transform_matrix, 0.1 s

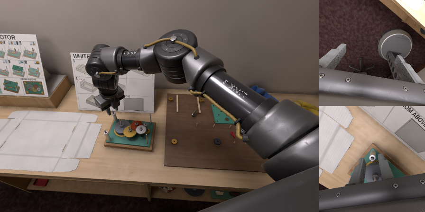R 621 51 120, 18 10 -98, 49 -87 0, 29. L 295 459 312, 0 0 -100, 0 -100 0, 110. Base. Head -17 48. Camera 126 -22 655, 64 -19 -75, -29 -96 0
right matrix: 0.855 0.487 0.178 0.621 0.476 -0.873 0.102 0.051 0.205 -0.002 -0.979 0.120; gripper: 0.029
left matrix: 1.000 0.000 -0.001 0.295 0.000 -1.000 -0.001 0.459 -0.001 0.001 -1.000 0.312; gripper: 0.110
base: 0.000 0.000 0.000
head: -0.294 0.843

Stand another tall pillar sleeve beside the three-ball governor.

right matrix: 0.849 0.502 0.166 0.619 0.493 -0.865 0.099 0.026 0.193 -0.002 -0.981 0.149
left matrix: 1.000 0.000 0.000 0.295 0.000 -1.000 0.000 0.459 0.000 0.000 -1.000 0.312
head: -0.295 0.842
